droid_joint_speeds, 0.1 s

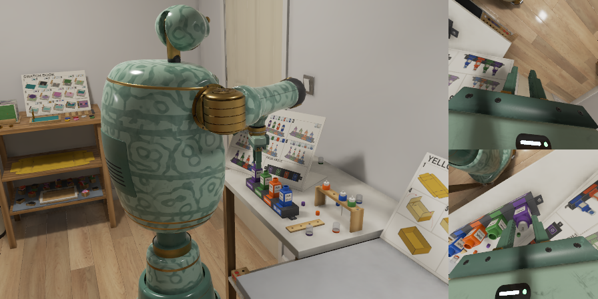R joints 96 -9 -117 72 122 -78 129, 435 82 102, 0 -2 -100, 46 89 -2, 35. L joints 80 72 -81 109 117 -104 77, 420 379 177, 0 -1 -100, -14 99 -1, 24. Torso joints 377. Base. Camera -541 -1065 691, 55 77 -33, 81 -59 -3

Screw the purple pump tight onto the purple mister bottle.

[0.00, 0.00, 0.00, 0.00, 0.00, 0.00, 0.00, 0.64, 0.00, 0.00, 0.00, 0.00, 0.00, 0.00, 0.00, 0.78, 0.000, 0.000, 0.000, 0.00]
